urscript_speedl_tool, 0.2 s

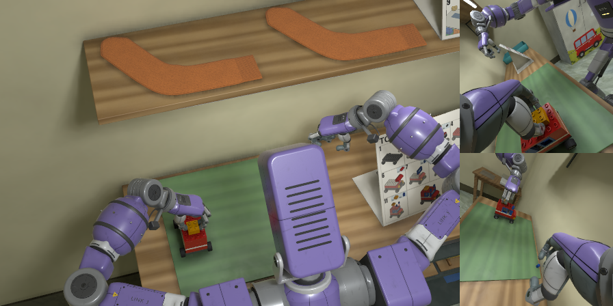R 282 1349 1008, 0 100 0, -97 0 24, 25, tips 16 19 106, 16 74 108, 6 43 74, -10 40 66. L -102 1445 811, 2 100 0, -97 2 -25, 27, tips 14 -26 124, 24 -68 125, 6 -68 125, -10 -42 56. Base. Camera 2361, 0 81 59, 100 0 0

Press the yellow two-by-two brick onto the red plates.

speedl(in_tool([0.000, 0.000, 0.000, 0.00, 0.00, 0.00]), a=5) # right
rq_move(189) # right
set_thumb([0.000, 0.000, 0.000]) # right
set_index([0.000, 0.000, 0.000]) # right
set_middle([0.000, 0.000, 0.000]) # right
set_ring([0.000, 0.000, 0.000]) # right
speedl(in_tool([-0.002, -0.001, 0.004, 0.00, 0.00, 0.00]), a=5) # left
rq_move(224) # left
set_thumb([0.001, -0.018, -0.004]) # left
set_index([-0.001, 0.015, -0.004]) # left
set_middle([0.002, 0.011, -0.002]) # left
set_ring([0.000, -0.005, -0.004]) # left
set_base([0.000, 0.000, 0.00])
